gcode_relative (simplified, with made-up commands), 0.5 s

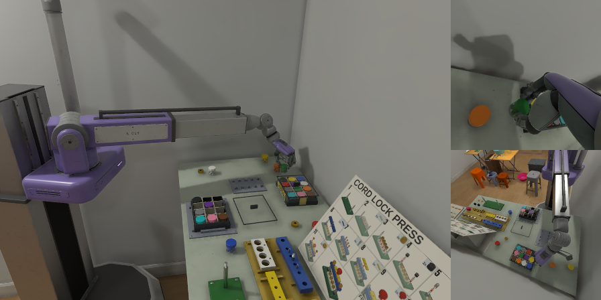R 832 358 878, 0 0 -100, 97 -26 0, 28, tips 15 23 122, 24 66 122, 6 66 123, -8 30 74, -17 31 65. Base. Camera 712 -907 1539, -11 90 -43, 99 13 1

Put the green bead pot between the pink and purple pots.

G91 G1 X-57.9 Y-71.4 Z23.2 A0.2 B-0.1 C-17.7 S13.7
M100 (ring) 0.3 -1.3 -4.3
M100 (little) -0.5 -1.5 -4.2
